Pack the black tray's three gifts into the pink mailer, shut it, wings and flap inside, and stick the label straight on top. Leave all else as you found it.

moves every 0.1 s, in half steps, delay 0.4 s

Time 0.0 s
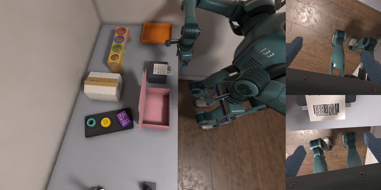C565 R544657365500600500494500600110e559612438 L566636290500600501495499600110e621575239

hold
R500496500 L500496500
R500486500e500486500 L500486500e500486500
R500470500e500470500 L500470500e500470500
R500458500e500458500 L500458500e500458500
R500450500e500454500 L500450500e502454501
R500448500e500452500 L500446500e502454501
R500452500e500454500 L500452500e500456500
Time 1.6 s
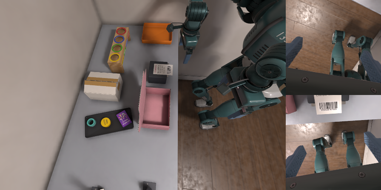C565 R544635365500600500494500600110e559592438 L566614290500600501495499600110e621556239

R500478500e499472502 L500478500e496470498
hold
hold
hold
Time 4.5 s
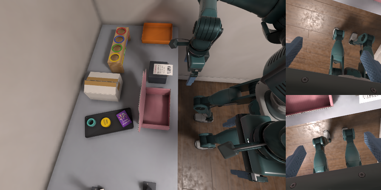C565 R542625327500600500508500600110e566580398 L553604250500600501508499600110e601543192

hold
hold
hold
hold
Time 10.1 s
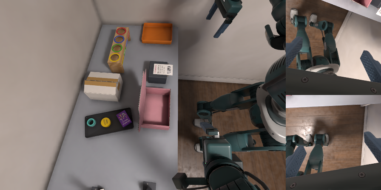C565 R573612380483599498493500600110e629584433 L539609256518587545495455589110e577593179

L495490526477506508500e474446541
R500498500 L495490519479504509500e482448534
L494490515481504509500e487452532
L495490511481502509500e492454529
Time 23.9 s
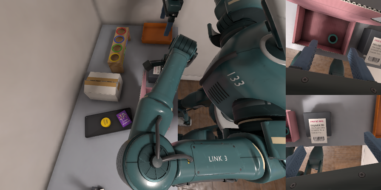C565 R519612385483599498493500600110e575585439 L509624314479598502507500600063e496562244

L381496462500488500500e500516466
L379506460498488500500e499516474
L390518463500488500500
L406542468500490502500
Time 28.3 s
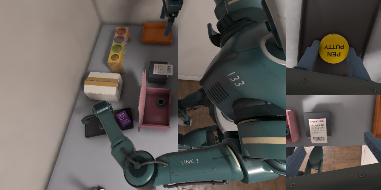C565 R519612385483599498493500600110e575585439 L438686289480598497485500599051e493604237

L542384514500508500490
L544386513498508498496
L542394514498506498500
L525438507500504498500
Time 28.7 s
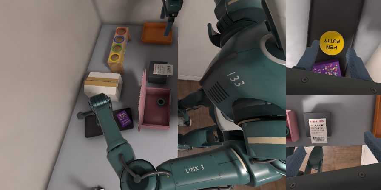C565 R519612385483599498492500600110e575585439 L442666290479598498487499599052e493594232

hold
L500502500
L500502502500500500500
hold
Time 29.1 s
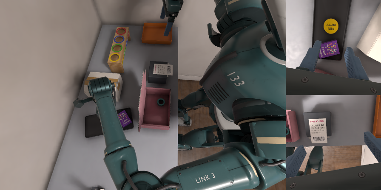C565 R519612385483599498493500600110e575585439 L450643293479598498492500600045e494581227

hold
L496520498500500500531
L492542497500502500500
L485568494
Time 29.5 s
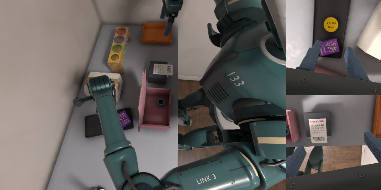C565 R519612385483599498493500600110e575585439 L450643293479598499492500600045e494580227

L481584492500504500500
L481594492
L479594492500504500500
L481590492
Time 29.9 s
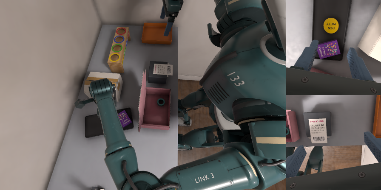C565 R519612385483599498492500600110e575585439 L449649293479598499493500600060e494583227

L481584494
L483574496500502502500
L488562499
L490546501
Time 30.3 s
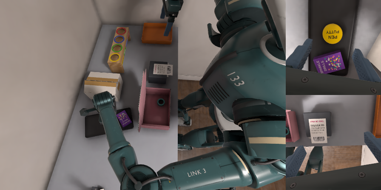C565 R519612385483599498492500600110e575585439 L445669291480598499496500600076e493593229

L492532499
L496516500
hold
hold
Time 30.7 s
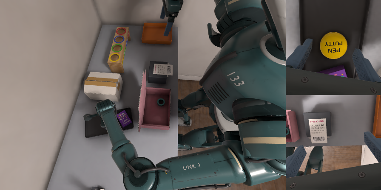C565 R519612385483599498492500600110e575585439 L442684290479598499497500600076e493602233

L500500498500500498465
L500500498
hold
hold
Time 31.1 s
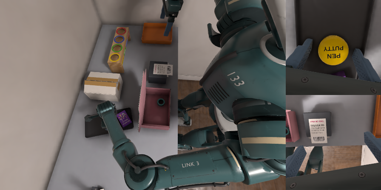C565 R519612385483599498492500600110e575585439 L441687290479598499497500600076e494604234

hold
hold
hold
hold
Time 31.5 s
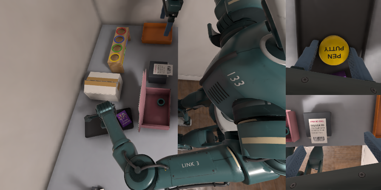C565 R519612385483599498492500600110e575585439 L441687290480598499497500600052e494604234

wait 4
L500476500
L502446500
L511412505
L523392510500502500500
L533382511500504500500
L537382512500506500500
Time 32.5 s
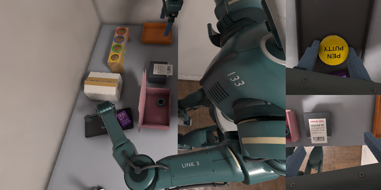C565 R519612385483599498493500600110e575585439 L441685290480598499497500600050e493603234

L540382514e506432483
L542384514500504500500
L542382516500504500500
L542384516498504498500
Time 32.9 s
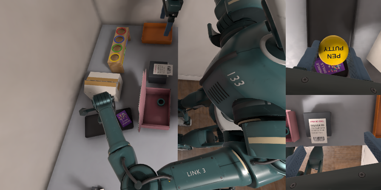C565 R519612385483599498492500600110e575585439 L445664291479598500499500600050e493592228

L544390515498504498500
L550400517500506500500
L563418522500506500500
L577436526500504500500
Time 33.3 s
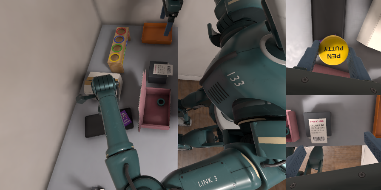C565 R519612385483599498493500600110e575585439 L454639295478598501502500600050e495578225

L590462533500504498500
L602482535500506498500e504472522
L611494539500506500500e503472530
L613500540500504500500e502474538
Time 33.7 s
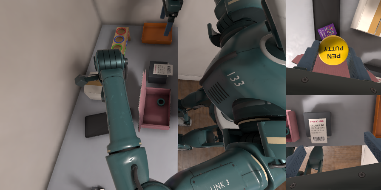C565 R519612385483599498493500600110e575585439 L467616299479598501506500600050e498566226

L601514538500504498500e498482542
L584530533500506498500
L557558526
L532584521
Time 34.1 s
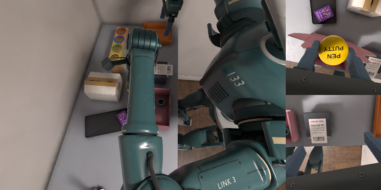C565 R519612385483599498492500600110e575585439 L486612306479598502509500600050e498561230

L510604515
L495616513502500500500
L491620511
L489620509
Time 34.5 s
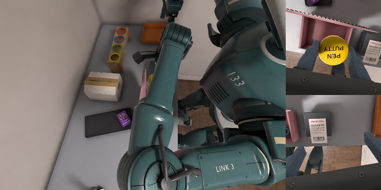C565 R519612385483598498492500600110e574585439 L505618314479598502512501599050e497560240

L489620509
L489622509
L489620509e497568528
Re498502500 L489616509502498500500e501566524
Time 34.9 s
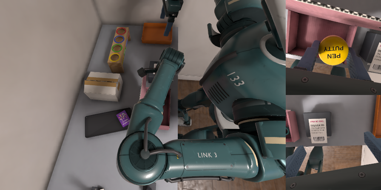C565 R519612385483599498492500600110e575585439 L505643316479598502512500599050e493572245

L493596507
L496570502500500500500
L498546500
L498528500500500500513
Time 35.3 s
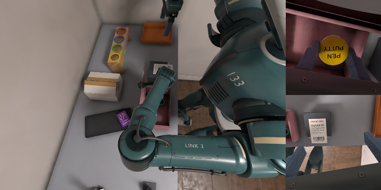C565 R519612385483599498493500600110e574585439 L503669318479598502512500599050e491587251

L498512500
L500504500
hold
L502496500
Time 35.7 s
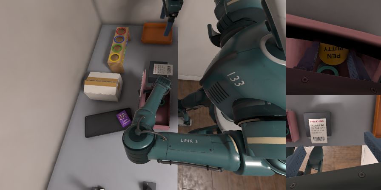C565 R519612385483599498492500600110e574585439 L502686319480598502512500599050e492597254

L504472500
L504444500
L506410497500504500500
L509384493498510498500
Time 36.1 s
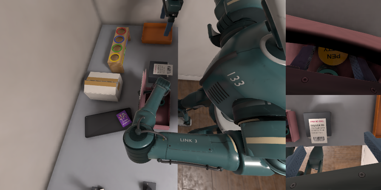C565 R519612385483599498492500600110e574585439 L502687319479598502512500599063e492598254

L511374491498514498500
L511372491498514496500
L511372491498514496500
L511372491496516496500
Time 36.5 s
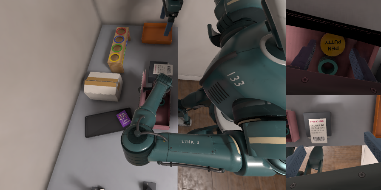C565 R519612385483599498492500600110e574585439 L503676319480598503513500599063e491591252

L509374491496516496500
L505378489498516496516
L490388485498516496500
L474408481496518496500e517464466
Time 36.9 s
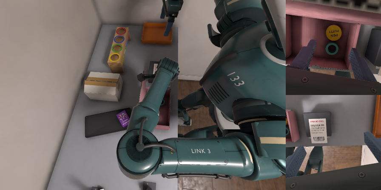C565 R519612385483599498492500600110e574585439 L505648317482598504523500597063e492575246

L449434473495528494500e510488461
L426456468495538492500e504508457
L403478462493540491500e498524462
L389494457493542491500e497528470
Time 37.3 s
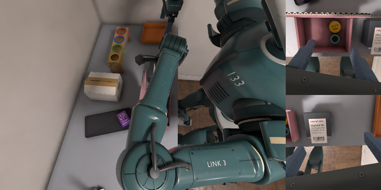C565 R519612385483598498493500600110e574585439 L506622315485599504534501594072e496563240

L385502456493542493500
L387508458493542493500
L405528462495536492500
L429552471498528496500
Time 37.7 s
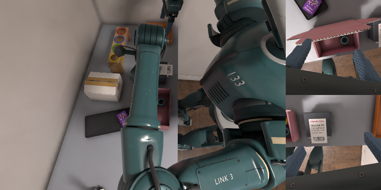C565 R519612385483598498492500600110e574585439 L491612308491600504556502583079e497564231

L456582481498518498500
L481608488498508500500
L495624492498504502500
L499626494
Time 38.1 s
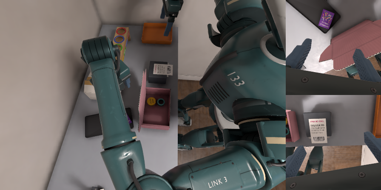C565 R519612385483598498493500600110e574585439 L468614299499600502578500562079e496570229

L502630496500502500500e498556496
L504624496e498552502
L504600498500502500500
L502572498500502500500
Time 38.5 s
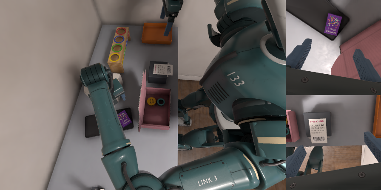C565 R519612385483599498492500600110e574585439 L462635295500600500584500555079e494581227

L500536498
hold
L500500500
hold
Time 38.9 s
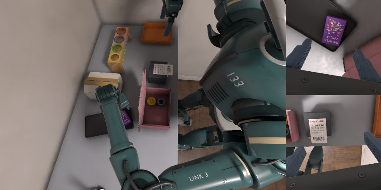C565 R519612385483599498492500600110e574585439 L463661294500600500584500554079e494593227

L500508500
L498548500
L498590498
L500596498
